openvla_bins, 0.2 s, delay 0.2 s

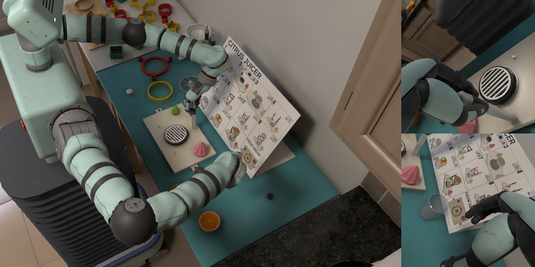R 90 115 1163, 0 59 81, 35 -76 55, 65, tips 12 0 104, 17 78 106, 4 78 105. L -25 -91 1387, 1 59 81, 73 -55 40, 10, tips 14 -28 104, 18 -50 105, 4 -51 105. Base. Camera 1999, -1 -59 -81

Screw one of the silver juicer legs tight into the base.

128 127 128 128 128 128 206 128 128 128 128 128 128 128 128 128 128 128 129 127 81 61 52 129 130 128 128 127 128 128 127 128 128 128 128
